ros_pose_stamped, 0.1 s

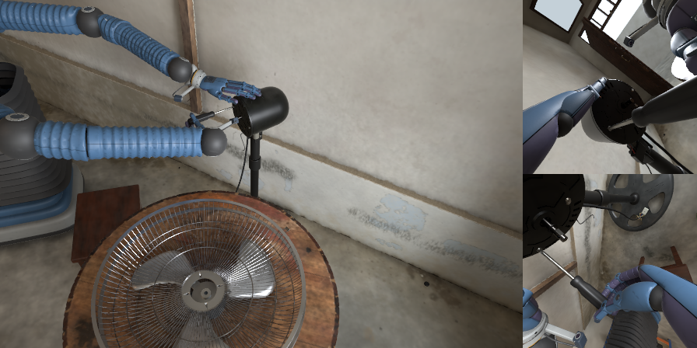R 866 -472 820, -20 98 6, 3 7 -100, 21, tips 13 25 144, 23 61 142, 6 61 143, -10 47 136. L 1016 -438 810, 53 -31 -79, -59 53 -61, 30, tips 62 -120 84, 25 -161 110, 2 -170 119, -20 -159 115. Camera 766 -1476 1616, 23 65 -73, 96 -29 5
right_pose: {position: {x: 0.8663, y: -0.4721, z: 0.8202}, orientation: {x: -0.680, y: -0.082, z: 0.057, w: 0.727}}
right_gripper: {position: 0.0213}
right_thumb: {thumb_x: 0.0129, thumb_y: 0.0251, thumb_z: 0.1443}
right_index: {index_x: 0.0227, index_y: 0.0614, index_z: 0.1421}
right_middle: {middle_x: 0.0057, middle_y: 0.0615, middle_z: 0.1428}
right_ring: {ring_x: -0.0101, ring_y: 0.0473, ring_z: 0.1363}
left_pose: {position: {x: 1.0164, y: -0.4380, z: 0.8096}, orientation: {x: -0.403, y: 0.856, z: -0.268, w: 0.184}}
left_gripper: {position: 0.0303}
left_thumb: {thumb_x: 0.0617, thumb_y: -0.1201, thumb_z: 0.0837}
left_index: {index_x: 0.0245, index_y: -0.1614, index_z: 0.1103}
left_middle: {middle_x: 0.0017, middle_y: -0.1695, middle_z: 0.1186}
left_ring: {ring_x: -0.0197, ring_y: -0.1592, ring_z: 0.1150}

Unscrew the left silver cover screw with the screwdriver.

right_pose: {position: {x: 0.8716, y: -0.4710, z: 0.8197}, orientation: {x: -0.679, y: -0.082, z: 0.054, w: 0.727}}
right_gripper: {position: 0.0067}
right_thumb: {thumb_x: 0.0179, thumb_y: 0.0537, thumb_z: 0.1418}
right_index: {index_x: 0.0207, index_y: 0.0437, index_z: 0.1351}
right_middle: {middle_x: 0.0061, middle_y: 0.0512, middle_z: 0.1381}
right_ring: {ring_x: -0.0096, ring_y: 0.0485, ring_z: 0.1370}
left_pose: {position: {x: 1.0140, y: -0.4327, z: 0.7836}, orientation: {x: -0.412, y: 0.864, z: -0.236, w: 0.167}}
left_gripper: {position: 0.0159}
left_thumb: {thumb_x: 0.0615, thumb_y: -0.1208, thumb_z: 0.0835}
left_index: {index_x: 0.0259, index_y: -0.1437, index_z: 0.1270}
left_middle: {middle_x: 0.0011, middle_y: -0.1501, middle_z: 0.1346}
left_ring: {ring_x: -0.0164, ring_y: -0.1391, ring_z: 0.1313}
